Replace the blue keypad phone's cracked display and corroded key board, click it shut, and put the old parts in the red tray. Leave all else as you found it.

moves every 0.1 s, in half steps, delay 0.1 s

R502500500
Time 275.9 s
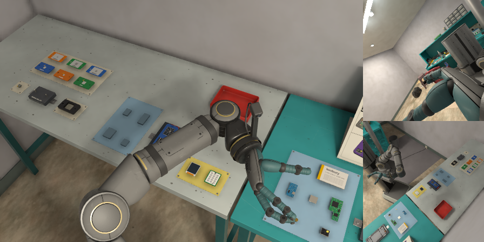C550 R542642325588504453453503412081t513490603i518589604m503590605e452650321

R502494500
R502482500e500484500
R500466500e500466500
R500448500e500450500
R500436500e502444498
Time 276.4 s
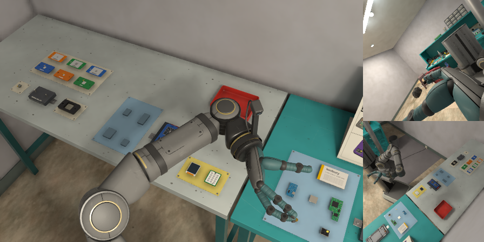C550 R542639325588504453453503412081t513490603i518589604m503590605e452645321

R502438500e502444498
R502442500e502446500
R502446500e500446500
R502448500e500446500
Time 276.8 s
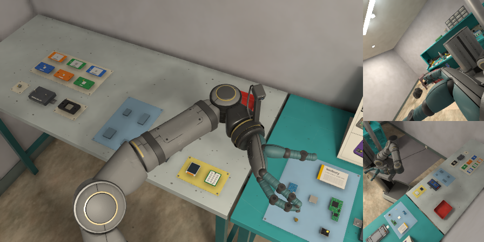C550 R542628325588504453453503412081t513490603i518589604m503590605e453636321

R502448500e500446500
R500450500e498448500
R500460500e496452502
R500476500e496466502
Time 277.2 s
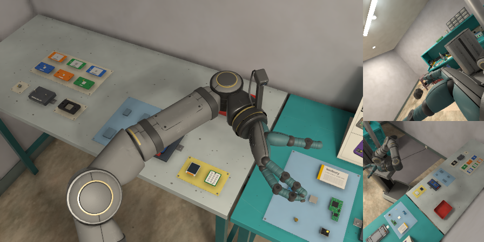C550 R542619325588504453453503412081t513490603i518589604m503590605e452627321

hold
hold
hold
R502498500
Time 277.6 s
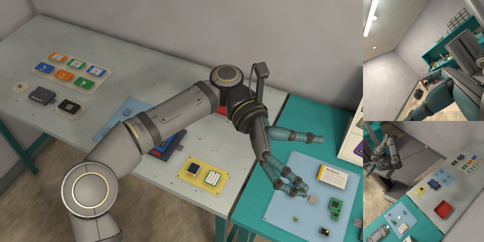C550 R541618325588504453453503412081t513490603i518589604m503590605e452624321

B503504498
B508510493
B514519487
B519526482
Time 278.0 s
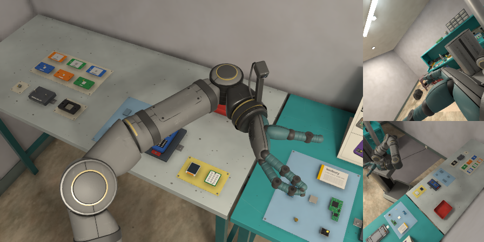C550 R540617326587505451451503413081t513490603i518589604m503590605e450624325

B525534478
B530540474
B534545470
B537549467
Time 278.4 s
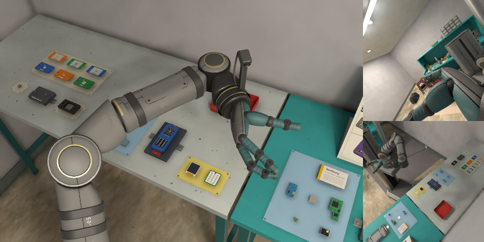C550 R530617335583504445445503417081t513490603i518589604m503590605e441624340

B540552465
B542554463
B542555462
B542555463
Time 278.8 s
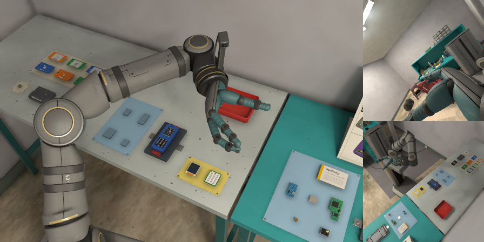C550 R518617349577504436436503423081t513490603i518589604m503590605e430624363

B541553464
B539550466
B535547469
B532542472
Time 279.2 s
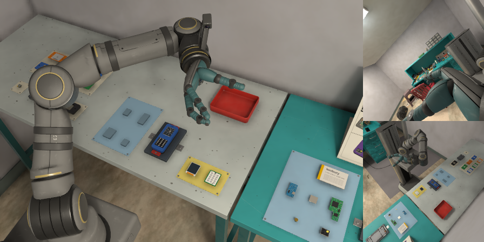C550 R508617363570504429429503430081t513490603i518589604m503590605e422624386

B527536475
B522529480
B516522485
B511514491
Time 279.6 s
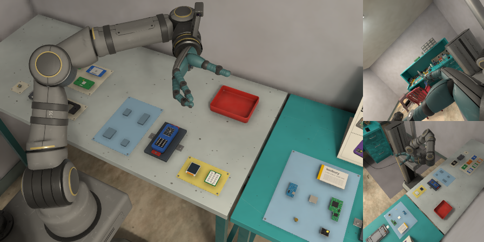C550 R503617372566504425424503435081t513490603i518589604m503590605e418624400

B505507496
hold
hold
hold
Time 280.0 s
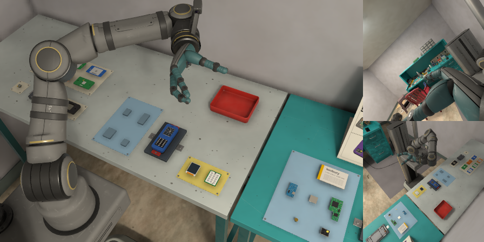C550 R502617372565504424424503435081t513490603i518589604m503590605e418624402

hold
hold
R504504499501498502500
R514518498499496511500
R528542495500492521500
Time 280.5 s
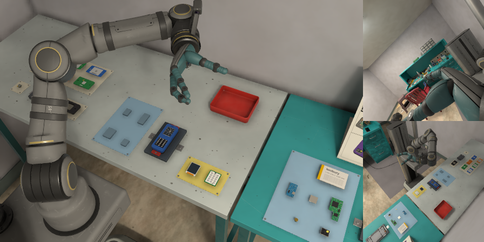C550 R503618372566505425425502434081t513490603i518589604m503590605e418624402

R542570495500486534500e516492491
R552598498500478546500e518484484
R556626504500470559500e521480479
R553652515501462569500e522480476
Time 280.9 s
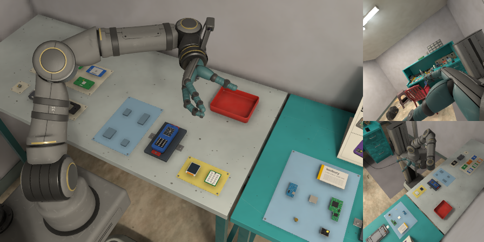C550 R511634372570522432434484427081t513490603i518589604m503590605e421623400

R543674529502454575500e523478472
R525688547506446580500e523474468
R502694566509438583500e520470462
R473690588511430582500e517468459
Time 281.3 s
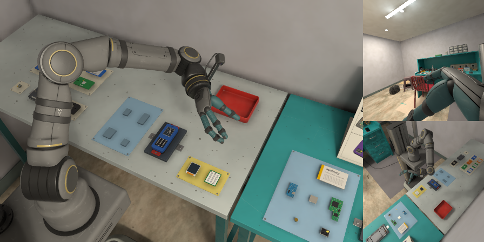C550 R516666379569555454471463412081t513490603i518589604m503590605e425619395

R445680605512422580500e512468457
R418660620513418576500e507468456
R397636627513416569500e503468455
R382608625513416561500e499470456
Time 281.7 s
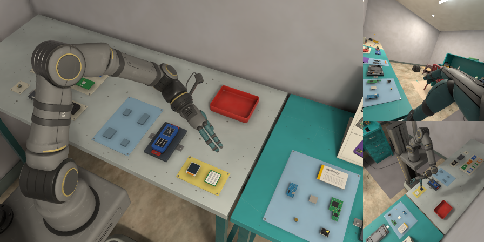C550 R504696400551585487530468410081t513490603i518589604m503590605e427614389

R373584617512420553500e495472458
R373560603512426544500e492476461
R382542585509434537500e491478465
R398528568509444529500e492482469
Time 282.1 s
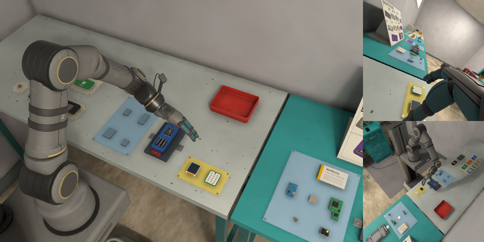C550 R482709419526596510572487432081t513490603i518589604m503590605e425610382

R417518549507454521500e492486475
R441510533504468513500e495490483
R468504518502482508500
R488502508
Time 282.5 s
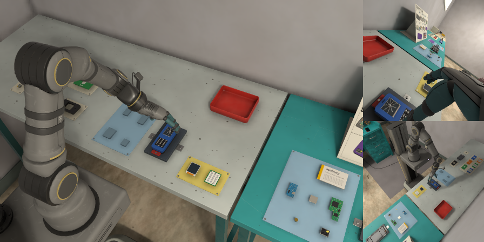C550 R470711426514597517586496450081t513490603i518589604m503590605e424608379

hold
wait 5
R504498499
hold
hold
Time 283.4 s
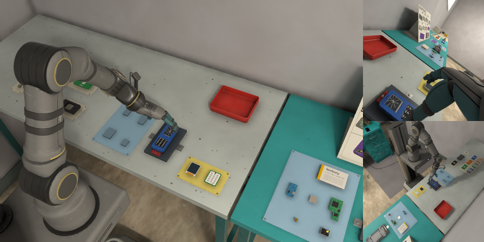C550 R470711426513598518587497450081t513490603i518589604m503590605e424608379

hold
R500500500
hold
R499508503t500505501i500495501m500494500
R499524509t500511501i500489501m500489500
R497546511t500508501i500489501m500488500
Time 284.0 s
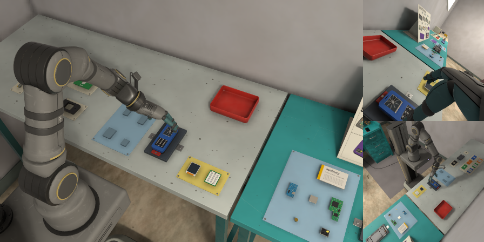C550 R469712426513598518587497450081t513493604i518585605m503586605e425609380

R498566513501498502500t500505500i500496500m500495500
R497576511t500502500m500501500
R498576507t500510501i500494500m500497500
R499568503t500502500i500499500m500497500
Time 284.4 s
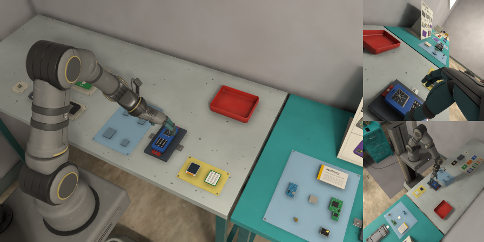C550 R469723428512598518587498451066t513500605i518578606m503579605e428614389

R500556500t500510500i500495500m500496500
R500542500t501523497i500486499m500492499
R500530500t500497500i500501500m500501500
R502518499t500490500m500502500
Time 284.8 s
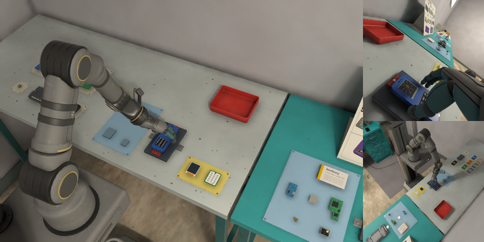C550 R469732429512598518587498451044t513514605i518569605m503572605e430619394

R502510499t500487499i500507499
Rt500494499i500503499
Rt500498500i500501500m500501500
Rt500506500i500494500m500495500
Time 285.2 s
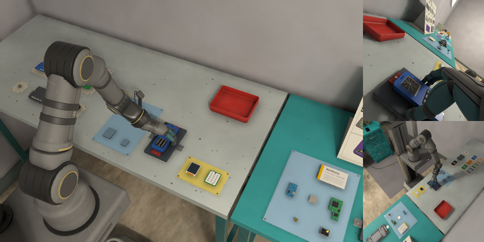C550 R469734428512598518587498451062t513502604i518577605m503576605e430620395

Rt500506500
Ri500495500m500495500
Rt500505500i500494500m500495500
Rt500505500i500494500m500495500
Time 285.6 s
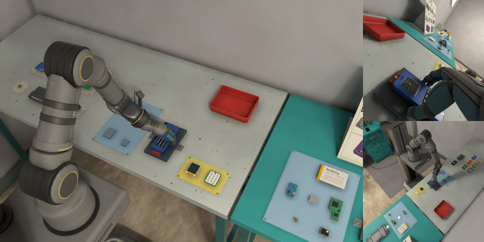C550 R469734428512598518587498451051t513507604i518571605m503571605e430620395

Rt500505500i500499500m500501500
Rt500504500i500501500m500501500
Rt500504500
R500500500t500504500
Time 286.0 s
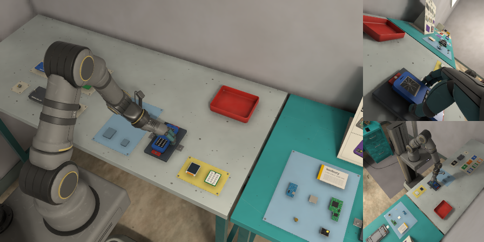C550 R469734428512598518587498451046t513512604i518570605m503571605e430620395

Rt500506500i500494500m500497500
Rt501521495i499484498m500491498
Rt503534488i499475495m500486497
Rt503537486i499473494m500486497
Rt504538485i499471493m500484497
hold
Rm501484496
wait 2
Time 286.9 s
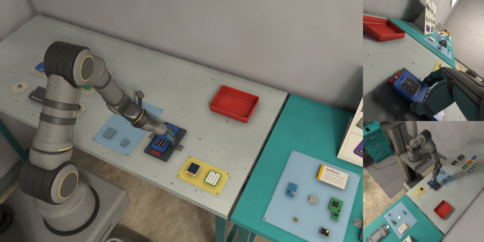C550 R469734428512598518587498451041t513515605i517568605m504569605e430620395

R500498500
R500494500
R500490500
R500484500
R500476500
R500466500
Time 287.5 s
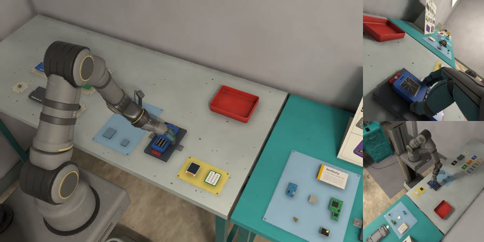C550 R469732429512598518587498451041t513515605i516568605m504568605e429619394

R501470497
R502476499
hold
hold
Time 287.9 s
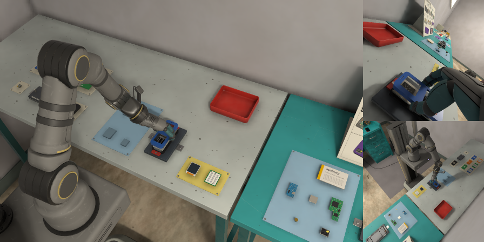C550 R469728428512598518587498451041t513515605i516568605m504568605e429616391

hold
hold
R493490511t501532489i501477495m500488498
R481482525t501527492i501481496m500490498
R461474550t500524493i501483497m500491498
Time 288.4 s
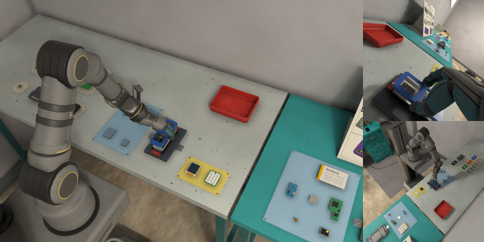C550 R467726430512598518587498451041t512515605i518568605m503569605e428616390

R442474570t501521495i500485498m500492499
R427486588498502501500t501519495i500487498
R421502596t502518496i500488498m500493498
R427526588t502517497i499489499m500493499
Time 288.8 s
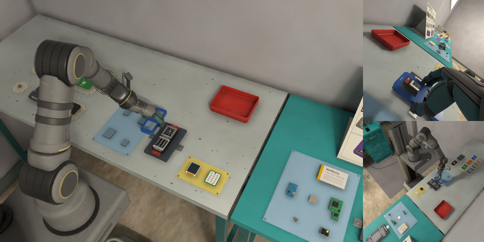C550 R456723443513598517587498450042t512514604i519568605m504569606e425619395

R439546574t502516497m500494499
R459558549i499490499
R477560528
R491548511t501515498
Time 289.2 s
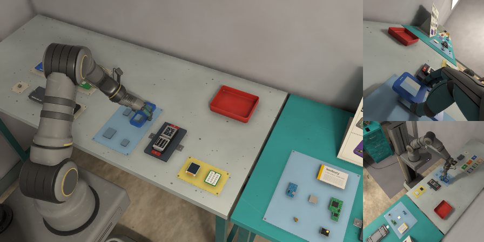C550 R448732454513598517587497450042t512514604i518568606m503569605e424629405

R499536504
Rm500495499
R502508499i500491499
hold
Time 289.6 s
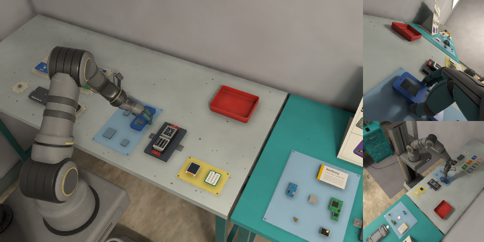C550 R448737454513598517587498450042t512513605i518568606m503568605e423632407

Rt501512498i500493499m500496499
Rt500504500i500498500m500499500
R500498500t500499500i500501500m500501500
Rt500499500i500501500
Rt500499500i500502500m500502500
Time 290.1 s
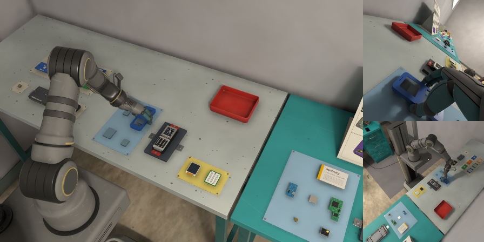C550 R447737454513598517587498450046t512511605i518569606m504570605e423632407

Rt500498500i500502500m500503500
Rt500493500i500505500m500506500
Rt500491500i500507500m500506500
Ri500504500m500503500
